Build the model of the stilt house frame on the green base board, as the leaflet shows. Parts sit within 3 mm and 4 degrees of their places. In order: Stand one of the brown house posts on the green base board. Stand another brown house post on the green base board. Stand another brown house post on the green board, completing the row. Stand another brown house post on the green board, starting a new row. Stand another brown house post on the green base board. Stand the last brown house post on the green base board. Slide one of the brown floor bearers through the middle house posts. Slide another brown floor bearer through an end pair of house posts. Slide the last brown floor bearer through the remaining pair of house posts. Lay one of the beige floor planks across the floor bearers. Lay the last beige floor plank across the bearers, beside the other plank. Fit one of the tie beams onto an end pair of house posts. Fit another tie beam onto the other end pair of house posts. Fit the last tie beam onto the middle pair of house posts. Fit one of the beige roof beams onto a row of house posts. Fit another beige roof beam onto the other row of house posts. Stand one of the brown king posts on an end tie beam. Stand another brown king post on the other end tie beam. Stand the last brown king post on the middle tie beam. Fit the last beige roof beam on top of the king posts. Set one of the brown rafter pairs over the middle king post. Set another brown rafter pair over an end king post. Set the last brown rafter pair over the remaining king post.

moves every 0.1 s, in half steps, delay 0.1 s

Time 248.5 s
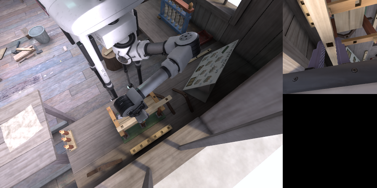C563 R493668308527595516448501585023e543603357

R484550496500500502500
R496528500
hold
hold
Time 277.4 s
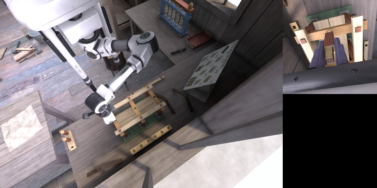C563 R450671303497600498448500585019e503612378

R500510500
R500512500
R500512500
R500510500
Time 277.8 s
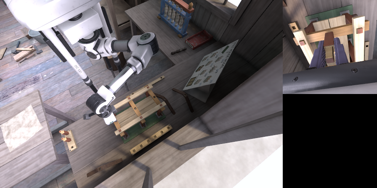C563 R450673303498600498448500585019e503613378

R500510500
R500510500
hold
hold
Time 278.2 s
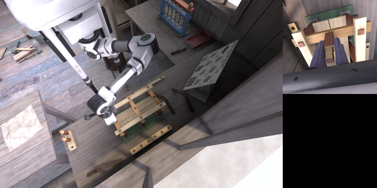C563 R450675303498600498448501585019e504614378

R500502500500500500517
hold
hold
hold
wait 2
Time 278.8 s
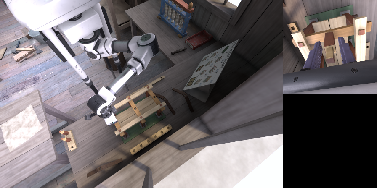C563 R450675303498600498448500585036e504614378

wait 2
R500474500
R498448500500500500504
R490426500500504500500
R476424500500512500500
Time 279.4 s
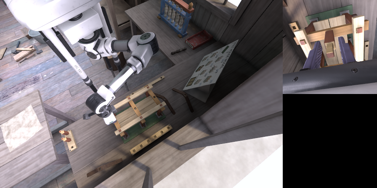C563 R450668304498600498448500585036e502610378

R442462495500526500500
R410510490500540500500
R392538488500548500500
R390540488500550500500
